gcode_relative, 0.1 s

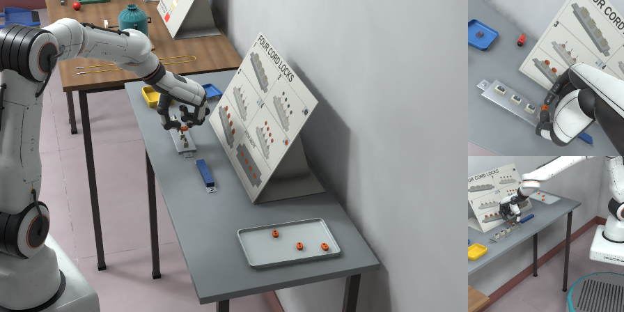R 620 235 51, -1 -1 -100, 94 -33 0, 4, tips 24 47 155, 25 83 157, 9 62 97, -14 58 86, -31 57 78. Base. Camera -268 -1226 1077, 49 68 -55, 82 -58 1

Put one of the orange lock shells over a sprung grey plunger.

G91 G1 X0.0 Y0.0 Z0.0 A0.2 B0.0 C0.0 S0.0
